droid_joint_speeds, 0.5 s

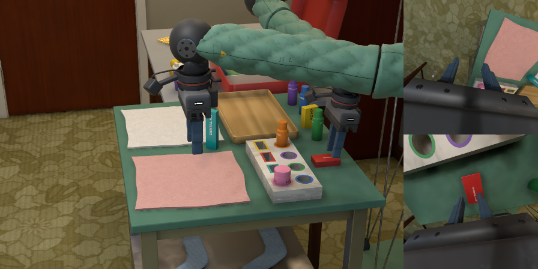R joints 52 7 -102 105 42 -88 105, 445 222 42, 13 0 -99, -2 -100 0, 28. L joints 45 48 -45 86 61 -95 25, 835 454 213, 0 0 -100, 0 -100 0, 50. Torso joints 901. Camera 1027 1652 805, -15 -89 -43, -98 17 -1

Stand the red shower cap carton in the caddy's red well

[0.04, -0.09, -0.29, 0.10, -0.67, -0.23, 0.31, 0.61, 0.00, 0.00, 0.00, 0.00, 0.00, 0.00, 0.00, 0.55, -0.001]
